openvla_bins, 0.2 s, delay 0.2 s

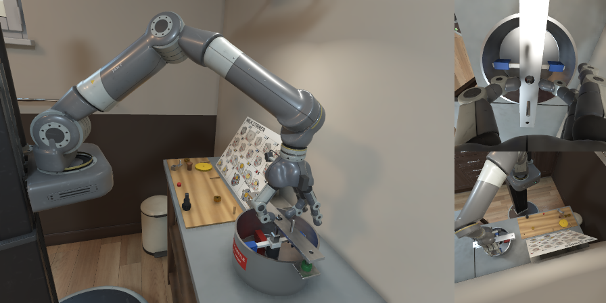R 138 174 634, -8 93 37, 94 -5 35, 32, tips 0 -29 158, 30 99 175, 0 26 160, -30 99 175. Camera 525, 9 -93 -36

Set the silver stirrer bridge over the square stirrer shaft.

128 128 128 128 129 129 28 128 128 128 128 128 128 128 128 128 128 128 128
